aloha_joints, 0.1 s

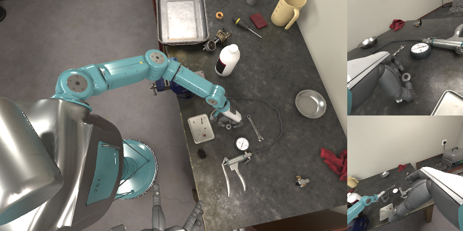R joints 95 38 -52 136 -111 90 -49, 387 -33 417, 14 78 -61, 95 -28 -14, 96, tips 15 -12 123, 21 106 124, 4 106 125. L joints 59 40 -69 63 76 -33 22, 616 257 -3, -1 -38 -93, -100 1 0, 23, tips 17 -21 106, 17 -73 107, 6 -44 75. Torso joints 387. Camera 372 35 939, -3 26 -97, 99 10 0
[1.030, 0.703, -1.212, 1.097, 1.332, -0.583, 0.388, 0.24, 0.017, -0.021, 0.106, 0.017, -0.073, 0.107, 0.006, -0.044, 0.075, 1.650, 0.663, -0.903, 2.380, -1.943, 1.576, -0.855, 1.00, 0.015, -0.012, 0.123, 0.021, 0.106, 0.124, 0.004, 0.106, 0.125, 0.387]

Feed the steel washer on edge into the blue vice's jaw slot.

[1.029, 0.702, -1.212, 1.095, 1.332, -0.581, 0.386, 0.24, 0.016, -0.021, 0.107, 0.016, -0.072, 0.107, 0.006, -0.044, 0.075, 1.650, 0.663, -0.903, 2.379, -1.943, 1.576, -0.856, 1.00, 0.015, -0.012, 0.123, 0.021, 0.106, 0.124, 0.004, 0.106, 0.125, 0.387]
